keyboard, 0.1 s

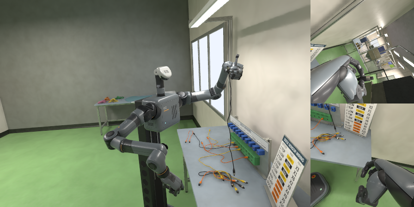R 29 655 877, -18 91 37, 91 30 -29, 12, tips 17 26 108, 26 66 109, 6 44 75, -13 41 67. L 426 102 1167, -89 -9 -45, -40 -33 86, 0, tips 15 -33 107, 25 -55 109, 6 -45 64, -14 -43 57. Base. Camera 849, -2 22 98, 100 9 0

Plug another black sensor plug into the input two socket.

L> x1
